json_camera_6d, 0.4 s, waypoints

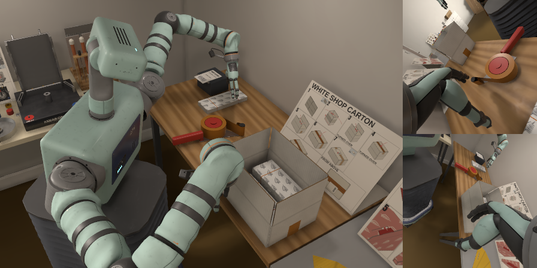R 45 164 908, -5 88 47, 26 -44 86, 53, tips 13 6 104, 18 72 105, 4 72 105. L 126 -189 1549, 2 74 67, -20 -65 73, 81, tips 13 13 102, 18 -92 103, 3 -92 104. Base. Camera 997, 0 -77 -64
{"right": {"position": [0.045, 0.164, 0.908], "rotation": [-0.963, -0.168, 0.209, 0.263, -0.438, 0.860], "gripper": 0.053, "thumb": [0.013, 0.006, 0.104], "index": [0.018, 0.072, 0.105], "middle": [0.004, 0.072, 0.105]}, "left": {"position": [0.126, -0.189, 1.549], "rotation": [-0.980, 0.145, -0.135, -0.198, -0.655, 0.729], "gripper": 0.081, "thumb": [0.013, 0.013, 0.102], "index": [0.018, -0.092, 0.103], "middle": [0.003, -0.092, 0.104]}, "base": [0.000, 0.000, 0.000]}

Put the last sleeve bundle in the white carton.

{"right": {"position": [0.045, 0.164, 0.908], "rotation": [-0.963, -0.168, 0.208, 0.262, -0.438, 0.860], "gripper": 0.053, "thumb": [0.013, 0.007, 0.105], "index": [0.018, 0.072, 0.105], "middle": [0.003, 0.072, 0.105]}, "left": {"position": [0.100, -0.205, 1.696], "rotation": [-0.875, 0.312, -0.370, -0.484, -0.575, 0.660], "gripper": 0.081, "thumb": [0.012, 0.014, 0.102], "index": [0.018, -0.092, 0.103], "middle": [0.003, -0.092, 0.104]}, "base": [0.000, 0.000, 0.000]}
